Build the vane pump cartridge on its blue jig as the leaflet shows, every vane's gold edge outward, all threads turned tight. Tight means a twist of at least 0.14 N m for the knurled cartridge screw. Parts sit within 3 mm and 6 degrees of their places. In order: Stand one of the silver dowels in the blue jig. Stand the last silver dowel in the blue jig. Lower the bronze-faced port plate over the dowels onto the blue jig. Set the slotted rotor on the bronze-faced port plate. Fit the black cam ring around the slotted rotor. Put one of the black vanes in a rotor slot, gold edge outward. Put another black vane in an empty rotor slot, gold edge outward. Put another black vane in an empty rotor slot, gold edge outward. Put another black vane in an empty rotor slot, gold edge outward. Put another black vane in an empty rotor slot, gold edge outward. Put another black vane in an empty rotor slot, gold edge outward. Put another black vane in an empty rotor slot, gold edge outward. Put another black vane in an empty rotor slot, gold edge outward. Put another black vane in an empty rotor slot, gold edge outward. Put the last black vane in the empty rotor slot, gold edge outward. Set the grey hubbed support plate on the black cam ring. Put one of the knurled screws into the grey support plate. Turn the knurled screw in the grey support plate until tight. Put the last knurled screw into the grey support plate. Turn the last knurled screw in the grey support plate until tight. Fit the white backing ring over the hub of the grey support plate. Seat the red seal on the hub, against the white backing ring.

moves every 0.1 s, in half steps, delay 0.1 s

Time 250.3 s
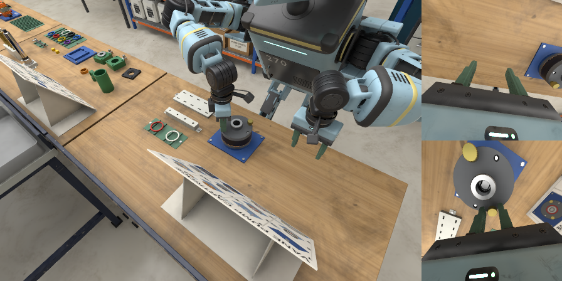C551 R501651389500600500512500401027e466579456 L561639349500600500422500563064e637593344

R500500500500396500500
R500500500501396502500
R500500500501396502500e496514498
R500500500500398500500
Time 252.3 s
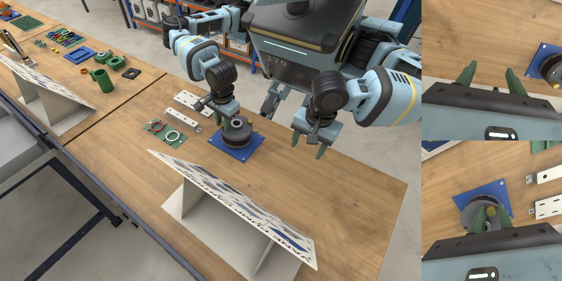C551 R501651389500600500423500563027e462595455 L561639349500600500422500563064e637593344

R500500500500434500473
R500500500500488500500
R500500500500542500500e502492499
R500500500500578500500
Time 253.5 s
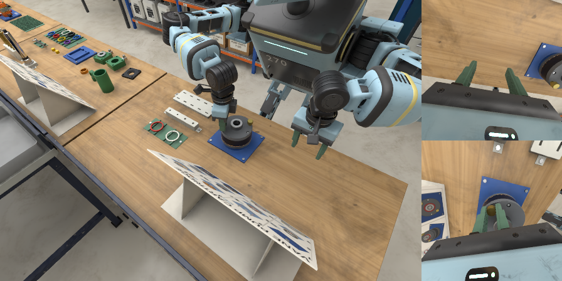C551 R501651388500600500532500595018e462592455 L561639349500600500422500563064e637593344

R500502503498604501500
R500502503500606500500e503484503
R500502503500604500500
R500502503500604500500
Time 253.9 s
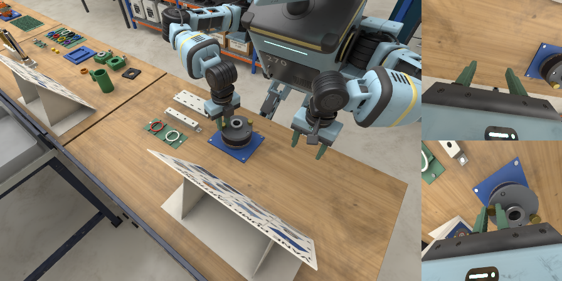C551 R501651388500600500589500545018e463589455 L561639349500600500422500563064e637593344

R501502504500604500500
R501502504500604500500
R501502504500604500500e506482500
R501502504500604500500
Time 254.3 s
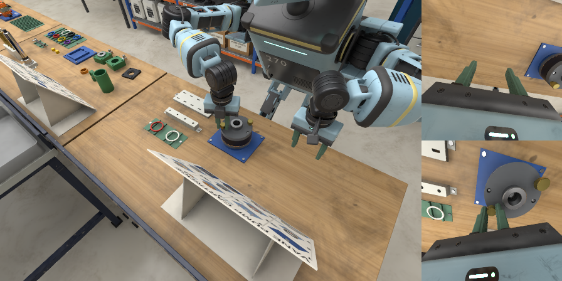C551 R501651388500600500595500470018e463587456 L561639349500600500422500563064e637593344

R500500500500496500500
hold
hold
hold
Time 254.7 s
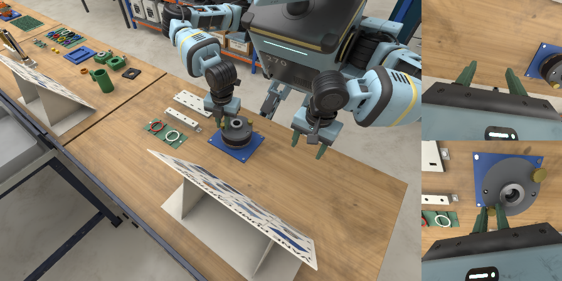C551 R501651388500600500592500462018e464586456 L561639349500600500422500563064e637594344

hold
R500500500500510500500
R500500500500522500500
R500500500500534500500
R500500500500542500500
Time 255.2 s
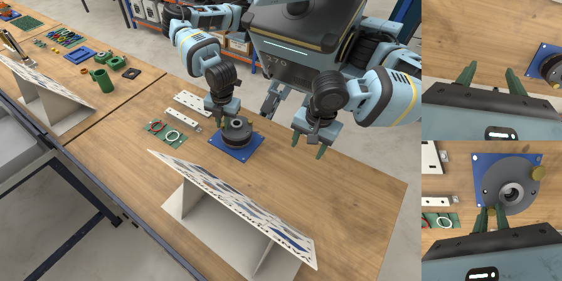C551 R501651388500600500591500458018e464586456 L561639349500600500422500563064e637594344

R500500500500544500500
R500500500500544500500
R500500500500538500500
R500500500500530500500
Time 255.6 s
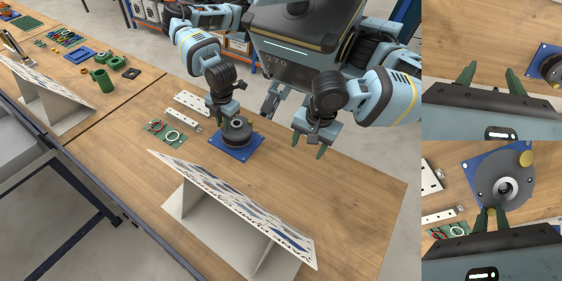C551 R501651388500600500575500434019e464585456 L561639349500600500422500563064e637594344

R500500500500516500500
hold
hold
R499500498500502500510
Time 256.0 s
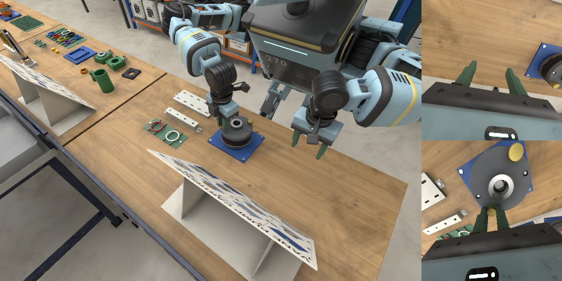C551 R501651388500600500562500422018e464584456 L561639349500600500422500563064e637594344

R499500498500502500509
hold
hold
R501492502
R501476502
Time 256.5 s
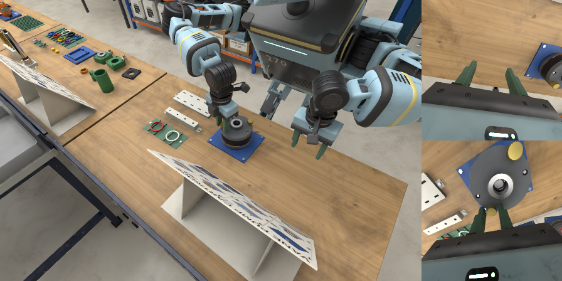C551 R501651388500600500561500421027e464584456 L561639349500600500422500563064e637594344

R493458501500504500500
R481444503500514500500e503464516
R458450506500532500540e495468525
R430474509500554500540
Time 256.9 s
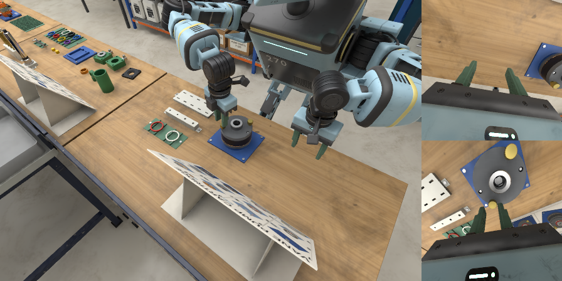C551 R499643388500600500558500418027e465580458 L561639349500600500422500563064e637594344

R410504511500570500537
R402524511500574500500
R405538512500574500500
R407544513500574500500
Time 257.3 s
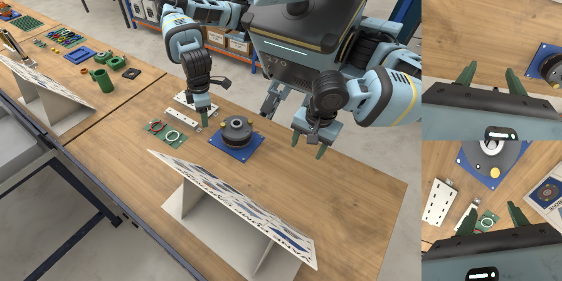C551 R481642391500600499514499401068e460579465 L561639349500600500422500563064e637594344

R408546512500572500500
R408544512501570502500
R418548509501564502500
R437550506498550501500e491520505
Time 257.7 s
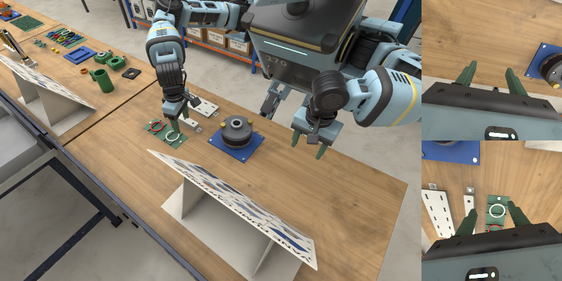C551 R463650393500600500466500406068e455585470 L561639349500600500422500563064e637594344

R460548505500530500500
R481540503500514500500
R496528501
R500512500
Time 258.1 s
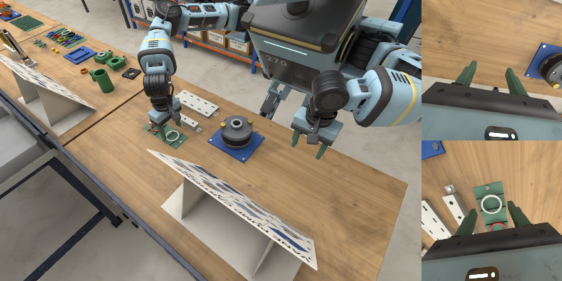C551 R451662394500600500437500422068e454589470 L561639349500600500422500563064e637593344

hold
hold
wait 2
R500506503
R497514505
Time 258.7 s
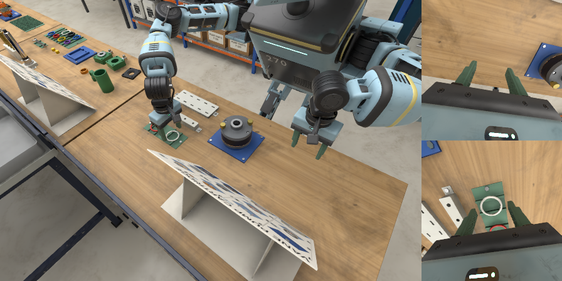C551 R451663394500600500437500422068e454590470 L561639349500600500422500563064e637594344

R495518507
R498516504
R500514503
R501512502
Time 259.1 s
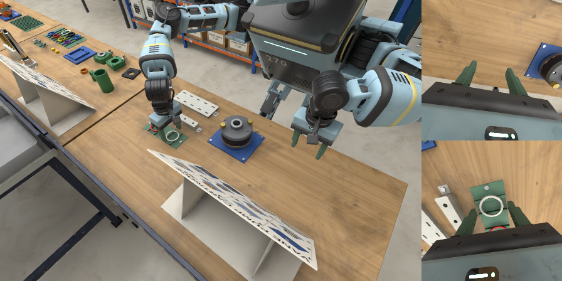C551 R451666396500600500438500422068e453592470 L561639349500600500422500563064e637594344

R500512500
R500510500
R500506500
hold
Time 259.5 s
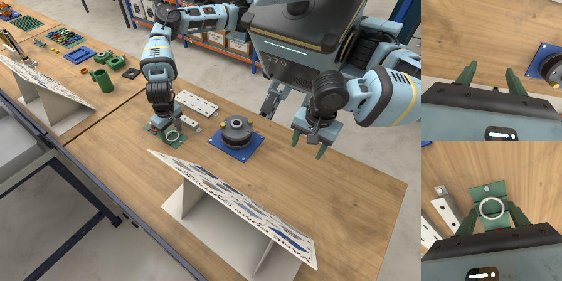C551 R451669396500600500438500422068e453593470 L561639349500600500422500563064e637594344

R500500500500500500460
R500500500500500500460
R500500500500500500460
R500500500500500500490
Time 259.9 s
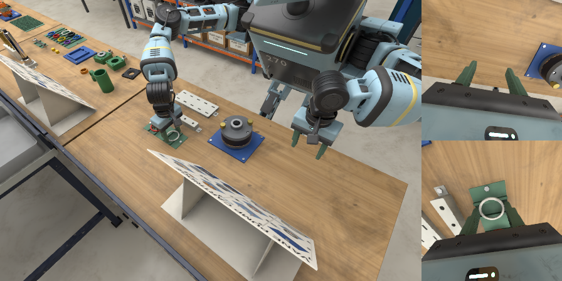C551 R451669396500600500438500422054e453593470 L561639349500600500422500563064e637593344

R500500500500500500490
R500500500500500500490
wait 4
R500486500
R504468499
R522448498500492500500
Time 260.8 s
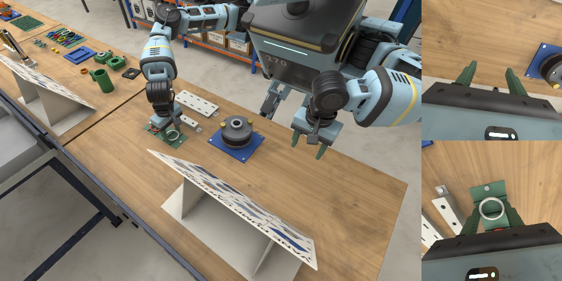C551 R451667396500600500438500422054e453593470 L561639349500600500422500563064e637594344

R541436497500484500500
R563434494500476500500
R580442493500472500500
R587446492500470500500e521460485
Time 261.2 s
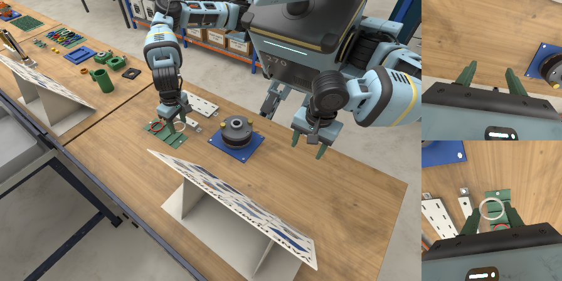C551 R461654395500600499449499414054e454586471 L561639349500600500422500563064e637593344

R587444492500468500500
R587448492502468499500
R589454491502468499500
R593468490500466500500
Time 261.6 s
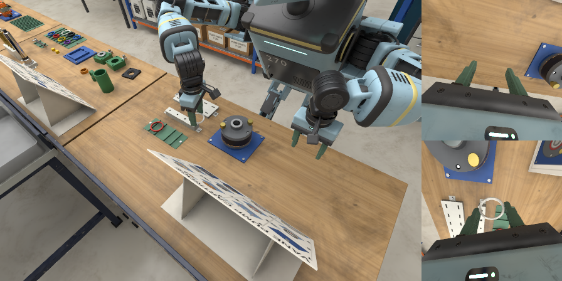C551 R478644393500600500468500405054e459578467 L561639349500600500422500563064e637593344

R599482490500464500500
R602494490500464500500
R599502490500464500500
R579516491502470499500
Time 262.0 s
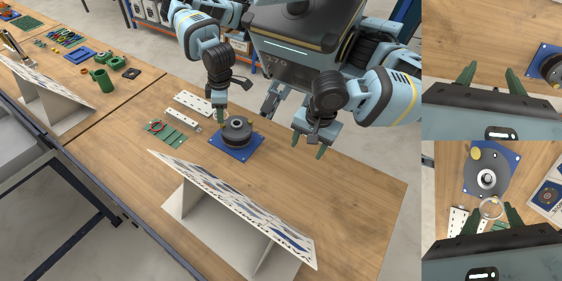C551 R502639391499600500497500400054e466575460 L561639349500600500422500563064e637593344

R557526494500478497500
R531532497499488498500
R513530500
R503520500
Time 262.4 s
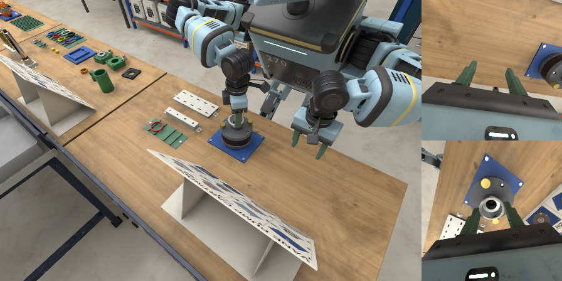C551 R513644389500600500511500401054e470577453 L561639349500600500422500563064e637593344

hold
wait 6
R500502500
R501506502
R501508502
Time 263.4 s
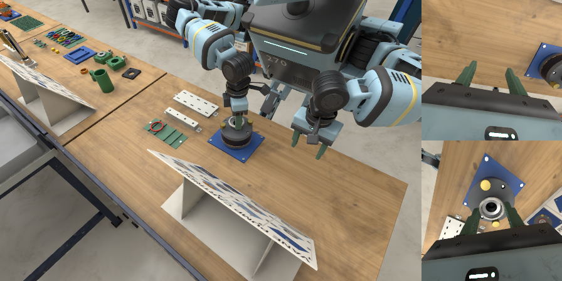C551 R513646389500600500511500401054e470578453 L561639349500600500422500563064e637593344

R500508500
R499508498
R500506500
hold
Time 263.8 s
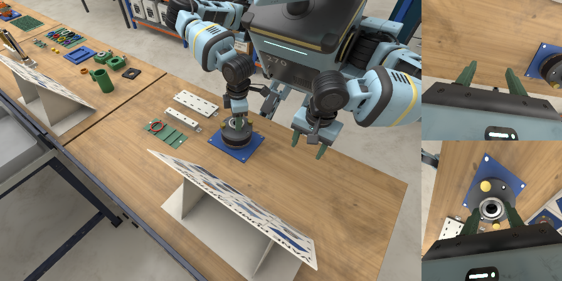C551 R513648390500600500511500401054e470579452 L561639349500600500422500563064e637593344

hold
hold
hold
R498504501
R498508501e503498497
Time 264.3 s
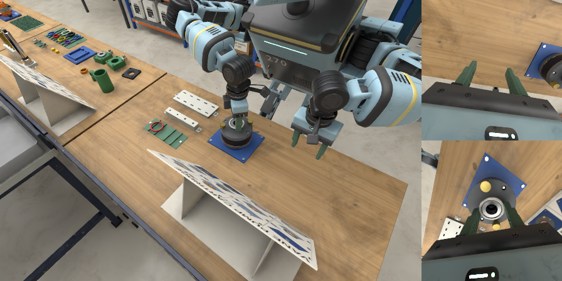C551 R513648390500600500511500401054e470579452 L561639349500600500422500563064e637593344

R500512500
R499512498
R499512498
R500510500500500500510
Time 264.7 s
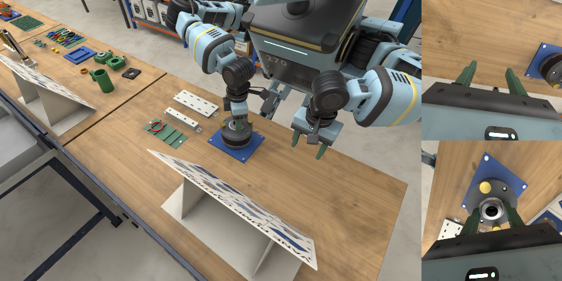C551 R513651390500600500511500401054e470579452 L561639349500600500422500563064e637593344

hold
hold
R500500500
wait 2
R500484500
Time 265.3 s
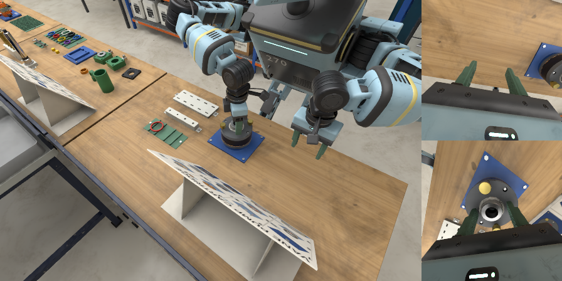C551 R513652390500600500511500401064e470580452 L561639349500600500422500563064e637593344

R497464500
R487444503500504500500
R468438509500510500504
R436456514500518500500
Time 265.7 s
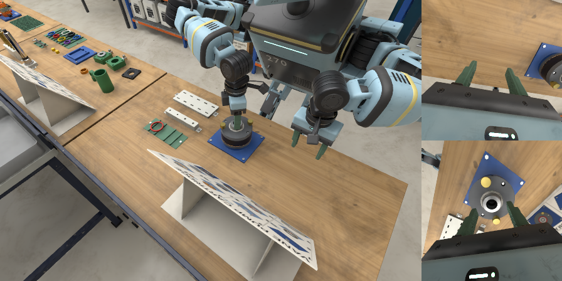C551 R511643390500600500509500400064e469577454 L561639349500600500422500563064e637593344

R407480520500526500500
R394498523500530500500
R393508525500530500500
R397518524500530500500e467510548
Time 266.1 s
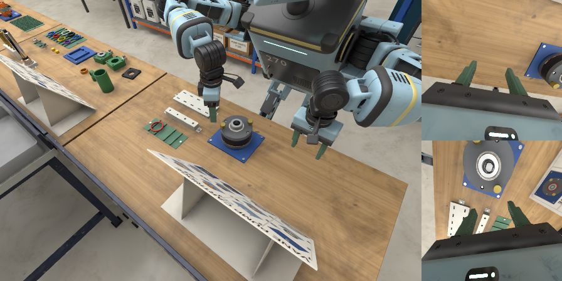C551 R494639394500600499492499400068e462575464 L561639349500600500422500563064e637593344

R397526524501530502500
R399530522501528502500
R399532522500528500500
R396534522500530500500
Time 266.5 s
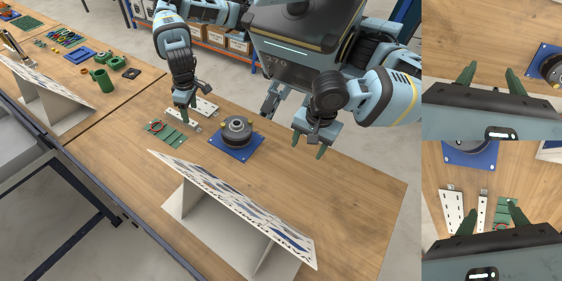C551 R472644399500600500471500404068e455579474 L561639349500600500422500563064e637594344

R397534524500530500500
R400534524500528500500
R401534523500528500500
R413538518501526502500e492520509
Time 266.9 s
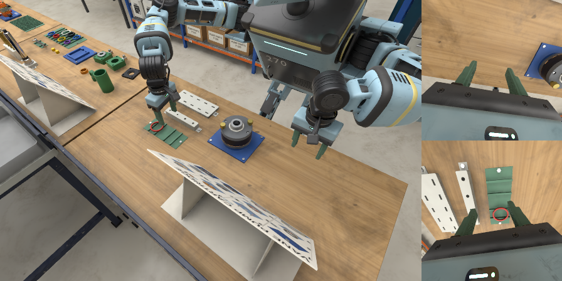C551 R449651404501600500450500413068e450585481 L561639349500600500422500563064e637594344

R432546515501520502500
R460544508498510501500
R484538503498504501500
R497520500
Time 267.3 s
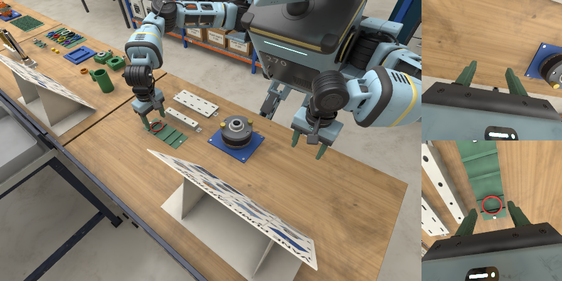C551 R434661408500600500438500422068e449590482 L561639349500600500422500563064e637594344

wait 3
R500500500
hold
hold
R500506503
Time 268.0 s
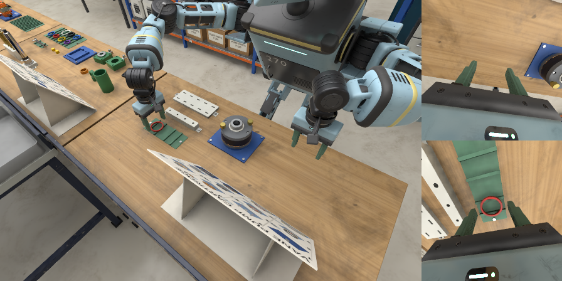C551 R434663408500600500438500422068e448592482 L561639349500600500422500563064e637594344

R497512505
R495514507
R497514505
R498510504
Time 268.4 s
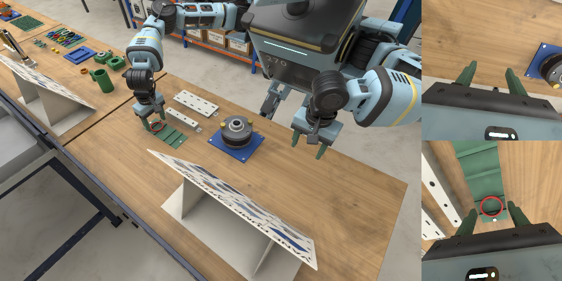C551 R433665409500600500437500422068e448593483 L561639349500600500422500563064e637594344

hold
R500504500
R500510500
R500512500
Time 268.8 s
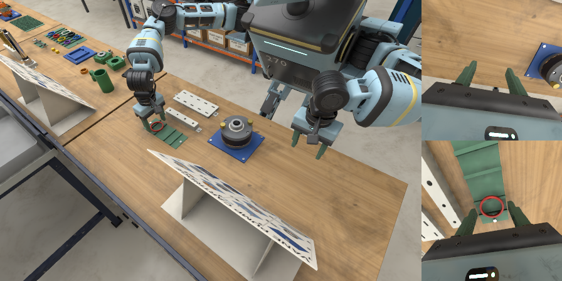C551 R433667409500600500438500422068e448593483 L561639349500600500422500563064e637594344

R500512500
hold
R500502500
R500500500500500500460
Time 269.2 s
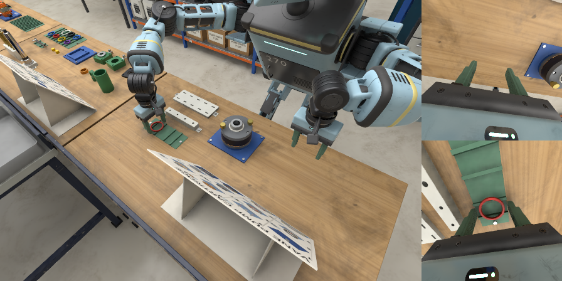C551 R433669409500600500438500422068e448594483 L561639349500600500422500563064e637594344

R500500500500500500460
R500500500500500500460
R500500500500500500490
R500500500500500500490
R500500500500500500490
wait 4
R500484500
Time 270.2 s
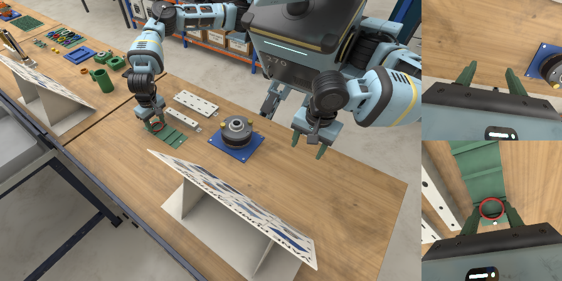C551 R433669409500600500438500422054e448594483 L561639349500600500422500563064e637594344

R506466498500498500500
R528448492500492500500
R555442488502484499500
R578444481500478500500
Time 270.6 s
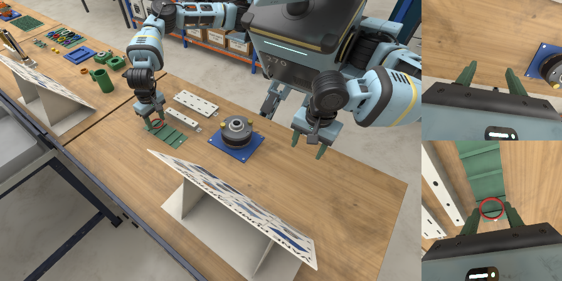C551 R435663409500600500440500420054e448591483 L561639349500600500422500563064e637594344

R593454477500474500500e514466483
R599460475500472500500e519462476
R597460476502472499500e519470473
R599460477502472499500e521474469
